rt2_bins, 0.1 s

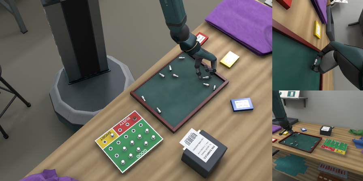R 551 410 22, 49 -13 -86, 26 96 0, 14, tips 15 25 124, 15 65 125, 7 43 72. Camera 1164 -145 1133, -50 19 -84, 38 93 -1

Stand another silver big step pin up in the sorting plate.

0 128 128 129 128 128 128 222 128 128 128 128 128 128 128 128 128
